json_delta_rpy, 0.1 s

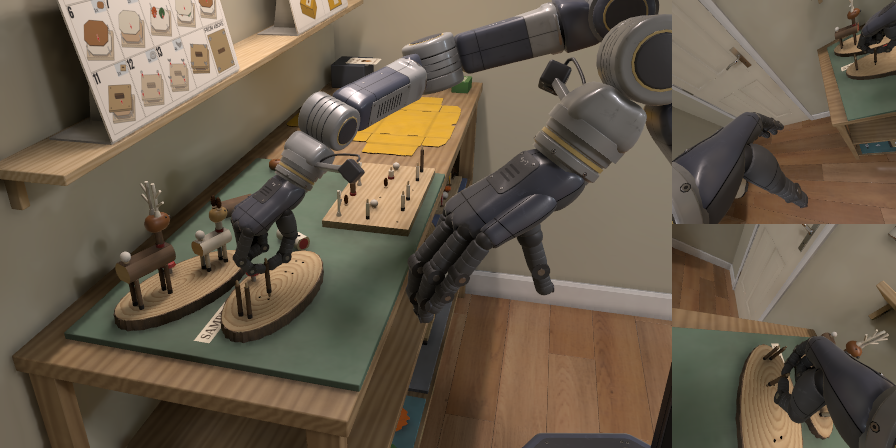R 630 87 75, 6 4 -100, 81 58 8, 0, tips 18 37 105, 19 55 108, 6 46 63, -10 42 56, -22 42 51. L 374 381 233, 0 0 -100, -99 -17 0, 96, tips 15 12 123, 21 -106 124, 4 -106 125, -13 -107 122, -28 -104 102. Base. Camera 475 897 565, 5 -89 -45, -100 -4 -3

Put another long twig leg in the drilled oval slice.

{"right": {"position": {"x": 0.5, "y": 0.2, "z": -1.2}}}
